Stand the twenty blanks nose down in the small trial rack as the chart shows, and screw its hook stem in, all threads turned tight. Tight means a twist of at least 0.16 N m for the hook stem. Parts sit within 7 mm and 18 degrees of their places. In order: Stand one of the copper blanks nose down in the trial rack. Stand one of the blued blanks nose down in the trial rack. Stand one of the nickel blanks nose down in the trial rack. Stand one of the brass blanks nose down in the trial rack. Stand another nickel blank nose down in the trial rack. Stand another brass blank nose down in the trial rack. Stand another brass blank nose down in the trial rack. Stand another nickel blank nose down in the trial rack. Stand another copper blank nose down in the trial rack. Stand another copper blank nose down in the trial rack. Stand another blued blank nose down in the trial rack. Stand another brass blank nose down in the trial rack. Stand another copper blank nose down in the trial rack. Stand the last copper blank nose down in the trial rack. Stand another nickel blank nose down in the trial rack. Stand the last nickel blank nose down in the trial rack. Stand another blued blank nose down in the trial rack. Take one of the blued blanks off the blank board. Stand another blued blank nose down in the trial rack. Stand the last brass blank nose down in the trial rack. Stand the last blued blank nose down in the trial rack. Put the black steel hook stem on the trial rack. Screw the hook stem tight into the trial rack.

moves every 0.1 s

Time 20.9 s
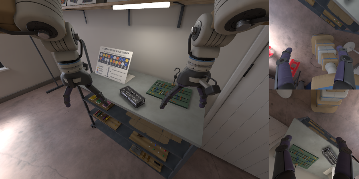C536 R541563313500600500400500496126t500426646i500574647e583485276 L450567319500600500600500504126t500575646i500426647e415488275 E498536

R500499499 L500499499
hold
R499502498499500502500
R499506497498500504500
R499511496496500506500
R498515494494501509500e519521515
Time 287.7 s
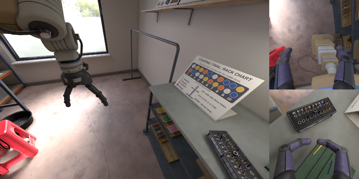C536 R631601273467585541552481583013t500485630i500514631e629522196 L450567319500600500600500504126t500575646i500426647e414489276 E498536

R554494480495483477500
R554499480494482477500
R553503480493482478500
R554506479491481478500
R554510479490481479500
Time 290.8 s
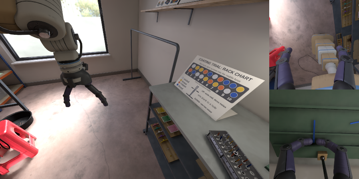C536 R689622253500600500471500596005t500489630i500511631e639528233 L449566319500600499600500504126t500575646i500426647e414489276 E498536

Rt500504500i500495500
Ri500495500
Rt500504500i500495500
Rt500500498i500497498
Rt500502497i500494496
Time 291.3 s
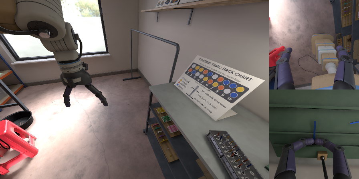C536 R689622253500600500471500596000t500492631i500508632e639528233 L449566319500600499600500504126t500575646i500426647e414489276 E498536

Rt500504495i500492493
hold
Rt500506497i500492495
R498496499
R498493499
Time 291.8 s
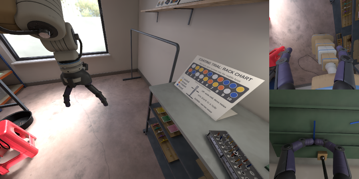C536 R689622253500600500471500596000t500491630i500508631e639528233 L449566319500600499600500504126t500575646i500426647e414489276 E498536

R496488499501499501500
R492483499502496502500
R483478502504488504500
R471476505507480506500
R459473507511472508500
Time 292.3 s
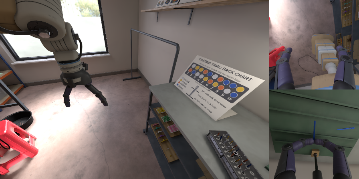C536 R682613254495600505456493589000t500491630i500508631e637519228 L449566319500600499600500504126t500575646i500426647e414489276 E498536

R450472509514466510500
R444472510518462509500
R441474511521460508500
R439477512524460507500
R438480513527460506500
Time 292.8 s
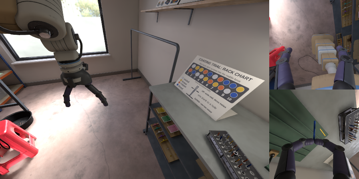C536 R653600261471592526414463535000t500491630i500508631e630507212 L450566319500600499600500504126t500575646i500426647e414489276 E498536

R437484513530461504500
R437488512532462502500
R436492512534464500500
R438496513535467499500
R439500513537470497500e501524481
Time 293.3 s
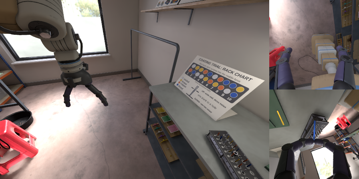C536 R619595268445570545419466453000t500491631i500508631e625510198 L450566319500600499600500504126t500575646i500426647e414489276 E498536

R444503512536475496500
R454506510529481497500
R465509509521487498500
R480508506511493498500
R490506503505497499500
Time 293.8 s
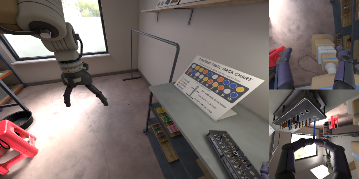C536 R598598274432551553438499422000t500491631i500508631e628520195 L450567319500600499600500504126t500575646i500426647e414489276 E498536

R495503500
hold
R499499499
hold
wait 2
E492500
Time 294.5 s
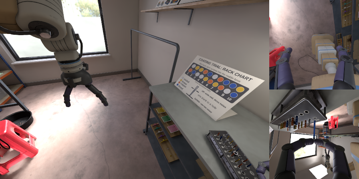C536 R597599274432550553438500421000t500491631i500508631e629521196 L450567319500600499600500504126t500575646i500426647e414489276 E498536

E468501
E435503
E404505
E386506
E384505
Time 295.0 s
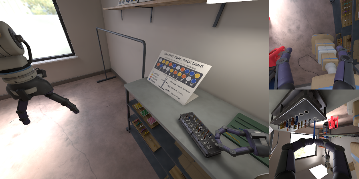C537 R575599305418550527468500405000t500491631i500508631e632521242 L422566298500600499593500537126t500575646i500426647e403489246 E479537

E401504
E435503
hold
hold
hold
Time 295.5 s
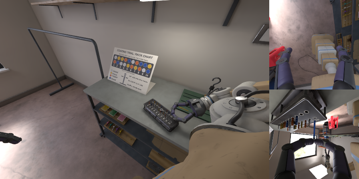C538 R544599327414550497503500400000t500491631i500508631e618520288 L402566267500600499574500567126t500575646i500426647e402488212 E458538

hold
hold
hold
R497500498500494501500
R494501496500488501500
R491502495500481501500
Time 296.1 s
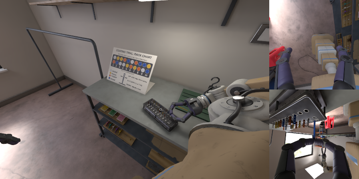C538 R542599326414549486516500401000t500491631i500508631e617521293 L402566267500600500574500567126t500575646i500426647e402488212 E458538

R490503494500476502500
R491502495499479502500
R493501496500485501500
R496500496500492500500
R499499497500497500500
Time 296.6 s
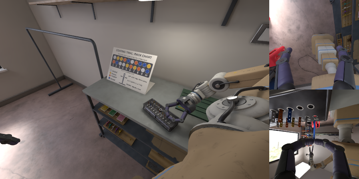C538 R538601324420547462543500410000t500491631i500508631e613524307 L402566267500600500574500567126t500575646i500426647e402488211 E458538

R500498498500499500500
hold
hold
R500500499499500504500
R500500499497500508500
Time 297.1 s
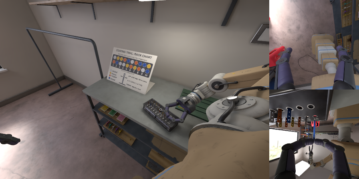C538 R538601324419543461543500410000t500491631i500508631e612525308 L402566267500600499574500567126t500575646i500426647e402488211 E458538

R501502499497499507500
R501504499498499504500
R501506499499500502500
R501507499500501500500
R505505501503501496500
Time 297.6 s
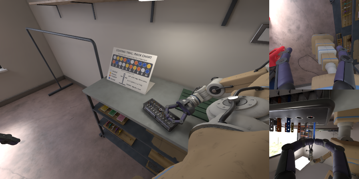C538 R539604324417538460543500410000t500491631i500508631e611529311 L402566267500600499574500567126t500575646i500426647e402488211 E458538

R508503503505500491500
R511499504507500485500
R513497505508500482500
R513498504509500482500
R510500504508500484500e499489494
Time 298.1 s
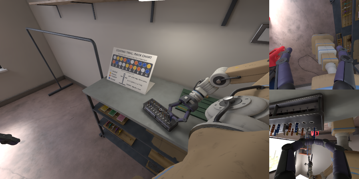C538 R545605327431565468543501410000t500492630i500507630e612520307 L402566267500600499574500567126t500575646i500426647e402488211 E458538

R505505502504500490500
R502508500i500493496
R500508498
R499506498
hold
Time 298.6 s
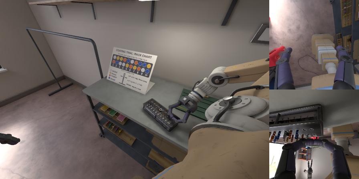C538 R546609327435569469543500410000t500493629i500505630e611520308 L402566267500600499574500567126t500575646i500426647e403488211 E458538

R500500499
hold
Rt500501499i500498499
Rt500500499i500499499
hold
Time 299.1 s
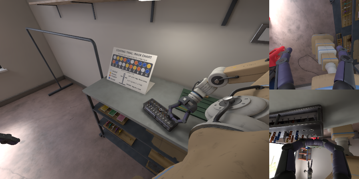C538 R546609328435569469543500410000t500492629i500506630e611521308 L402566267500600499574500567126t500575646i500426647e403488211 E458538

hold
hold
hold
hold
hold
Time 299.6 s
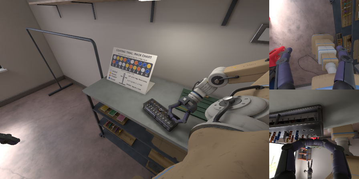C538 R546609328435569469543500410000t500492629i500506630e611521308 L402566267500600499574500567126t500575646i500426647e403488211 E458538

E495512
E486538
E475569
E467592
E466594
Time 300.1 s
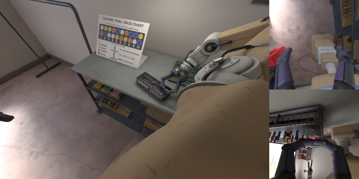C554 R536604336439569462552500415000t500492629i500506630e602515324 L398560261500600499567500575126t500575646i500426647e405482205 E452554

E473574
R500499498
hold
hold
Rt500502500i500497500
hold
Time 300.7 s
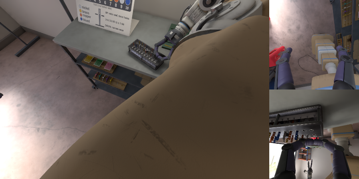C566 R528600343441569458559500419000t500492630i500506631e595512335 L396556257500600499561500579126t500575646i500426647e407479203 E448566

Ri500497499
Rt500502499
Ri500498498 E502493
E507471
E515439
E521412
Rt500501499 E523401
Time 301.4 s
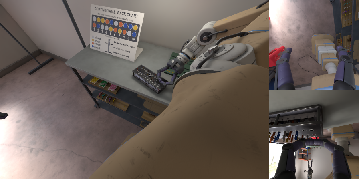C551 R534605336439569461553500415000t500492630i500506630e601516324 L398561259500600499566500575126t500575646i500426647e405483203 E451551

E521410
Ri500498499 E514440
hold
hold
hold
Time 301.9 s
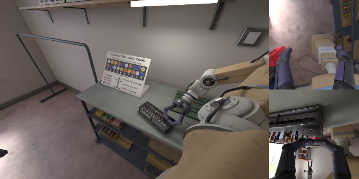C536 R541610330437569465548500412000t500492630i500506630e607521314 L400566261500600499570500571126t500575646i500426647e404489206 E455536

hold
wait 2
R501495499501500500500
R503491501501499499500t500499499i500500499
R509485506504498497500t500495500i500505500
R518482513508497494500t500493501i500509501
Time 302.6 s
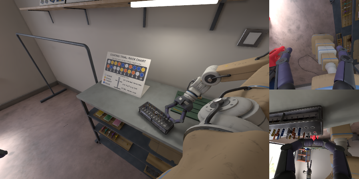C536 R544606332439573467550502413002t500489630i500508630e607519312 L400566261500600499570500571126t500575646i500426647e404489206 E455536

R529482522513494490500t500494501
R539484530517491486500
R546489536520489483500i500502500
R548495538520488482500
R550502539520486480500
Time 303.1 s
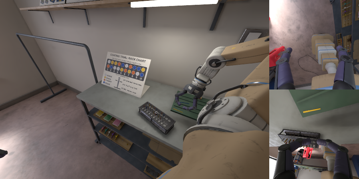C536 R567602351467593486567513427014t500484630i500515631e602507311 L400566261500600499570500571126t500575646i500426647e404489206 E455536

R550509539519486479500
R548516538518487479500
R546521536516487479500
R541524531514489481500
R532523524511491484500
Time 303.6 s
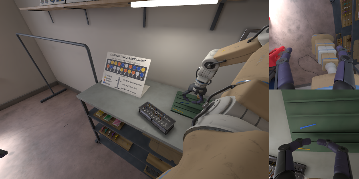C536 R591612370501600510585504447014t500484630i500515631e597507318 L400566261500600500570500571126t500575646i500426647e404489205 E455536

R521518515508494489500
R510511507505497494500
R504505501
R502501499
R501500499
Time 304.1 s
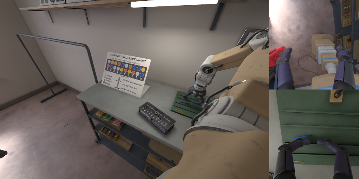C536 R595617374508598516587501451014t500484630i500515631e596510321 L400566261500600500570500571126t500575646i500426647e403489205 E455536

hold
hold
hold
R500502498500500499500
R500505498
R500507497
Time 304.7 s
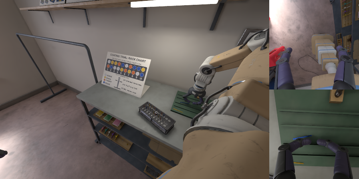C536 R596619374509598515587500451014t500484630i500515631e596511322 L400566261500600499570500571126t500575646i500426647e404489205 E455536

R500508497
R500508498
R500506499
R501503501
R502500503
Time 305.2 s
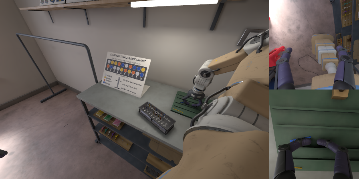C536 R596623374509598515587500451013t500485630i500515631e596514324 L400566261500600499570500571126t500575646i500426647e403489205 E455536

R502499506
R502499508
R502499508
R502499505500501500500
R501499502
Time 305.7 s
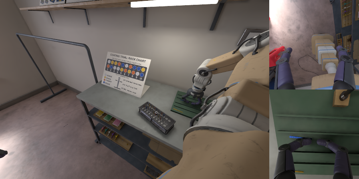C536 R597623378509598515587500451012t500485629i500515631e596516325 L400566261500600499570500571126t500575646i500426647e404489206 E455536

R500499500500500500500
R500499499
hold
hold
R500495499t500498502
R499491499500502500500e502501499
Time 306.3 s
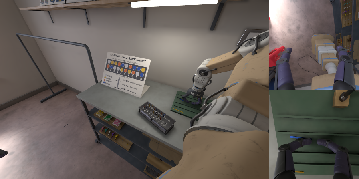C536 R597623378509598515587500451013t500485630i500515631e596516325 L400566261500600499570500571126t500575646i500426647e404489205 E455536

R494487500498511503500t500499501
R488486502496520505500t500501499
R482489504493529507500
R478492505492534508500
R483497503494526506500
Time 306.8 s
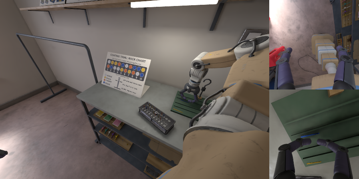C536 R589618380503600504560501420013t500485630i500515631e594522329 L400567261500600500570500571126t500575646i500426647e403489205 E455536

R490499501496515503500
R495499499498507501500
R498499498
hold
hold
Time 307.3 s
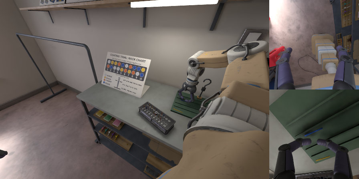C536 R586618381500600500548500412013t500485630i500515631e593525331 L400567261500600499570500571126t500575646i500426647e403489205 E455536

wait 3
R500498497
hold
R500498497
hold
hold
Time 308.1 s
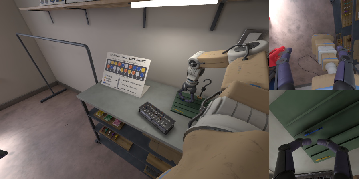C536 R586618381501600500548500412013t500485630i500515631e593525331 L400567261500600499570500571126t500575646i500426647e403489205 E455536

R502497497501494501500
R505497497501485502500
R509495497503473504500
R513495496504463505500
R515495495504461505500
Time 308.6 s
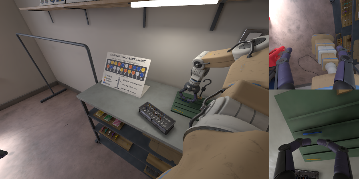C536 R589617380495600502576505435013t500485630i500515631e595521328 L400567261500600499570500571126t500575646i500426647e403489205 E455536

R516497495504465505500
R511499497503477504500
R506500498503487502500
hold
R501499498
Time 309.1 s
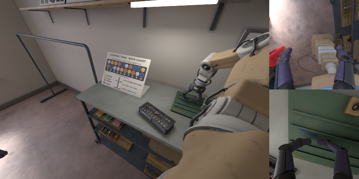C536 R594617380488599504594512469013t500485630i500515631e596518326 L400567261500600499570500571126t500575646i500426647e403489205 E455536

R501499498500500500500
hold
hold
R499501499500499500500
R499504499
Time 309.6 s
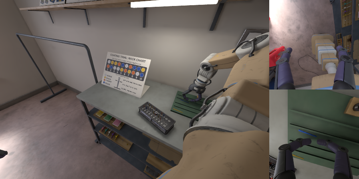C536 R594618380488599504595512470013t500485630i500515631e595519327 L400567261500600499570500571126t500575646i500426647e403489205 E455536

R499507499
R500508499
R500508498
R500506498
R498502499500499500500
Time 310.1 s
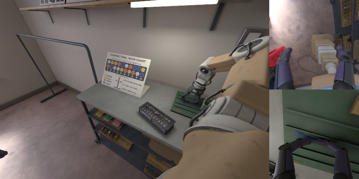C536 R594623380488599503595512470013t500485630i500515631e595522328 L400567261500600499570500571126t500575646i500426647e403489205 E455536

R496500499500497499500
R493499499500491497500
R490499498499485496500
R490499498500486499500
R490498497501491503500
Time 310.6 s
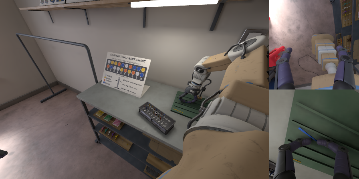C536 R590623380490600501599510488013t500485630i500515630e593522330 L400567261500600499570500571126t500575646i500426647e403489205 E455536

R489498496501496503500
R489498496
R491498496500500501500
R494498497
R497498498
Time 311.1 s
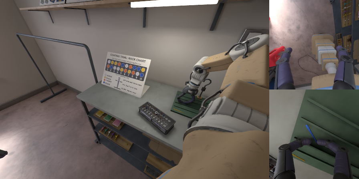C536 R585623379488599501599512491013t500485630i500515631e594521330 L400567261500600499570500571126t500575646i500426647e403489205 E455536

hold
hold
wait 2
R500495498
R500492498500502500500
R501489498499509500500
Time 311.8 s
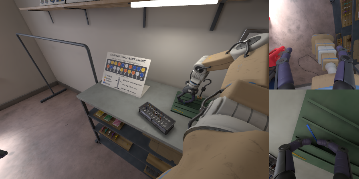C536 R585621379488599501598512488013t500485630i500515631e593520329 L400567261500600499570500571126t500575646i500426647e403489205 E455536

R501488498498519499500
R500491498496533499500
R500494499495546499500
R500496499494553499500
R500497499495554499500
